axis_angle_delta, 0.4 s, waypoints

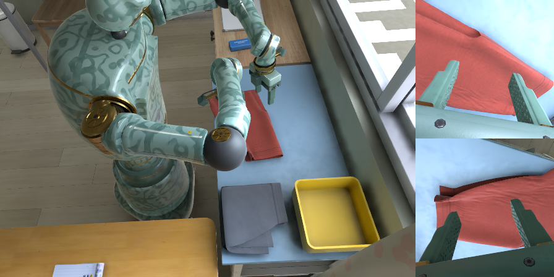R 411 -68 926, 10 -6 -99, -52 85 -10, 62. L 526 36 930, 10 -5 -99, 52 -85 9, 62. Base. Camera 386 -646 1695, -6 55 -83, 100 2 -6

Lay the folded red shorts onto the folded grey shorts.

right position: -0.9 7.5 -6.2; rotation: 0.16 0.22 -0.96 21.8
left position: -0.6 -0.9 -6.2; rotation: 0.14 0.24 -0.96 21.6
base: 0.0 0.0 0.0
